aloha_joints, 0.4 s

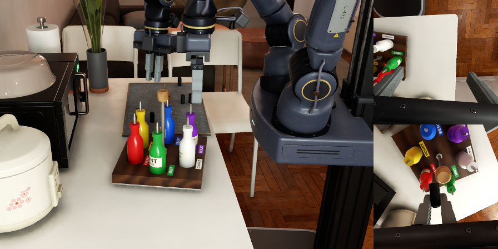R joints -37 47 3 76 -16 63 -20, 470 111 1026, 6 14 -99, -92 40 0, 15. L joints 0 -2 -16 99 -20 78 -12, 349 383 1109, 0 0 -100, 0 100 0, 110. Torso joints 529. Base. Camera 348 1308 1474, 2 -90 -44, -100 -3 2
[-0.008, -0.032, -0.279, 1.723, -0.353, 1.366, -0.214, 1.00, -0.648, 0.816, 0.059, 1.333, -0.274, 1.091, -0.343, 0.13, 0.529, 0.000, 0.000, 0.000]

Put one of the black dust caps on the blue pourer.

[-0.007, -0.032, -0.280, 1.724, -0.354, 1.364, -0.214, 1.00, -0.507, 0.691, 0.137, 1.511, -0.250, 1.013, -0.689, 0.09, 0.530, 0.000, 0.000, 0.000]
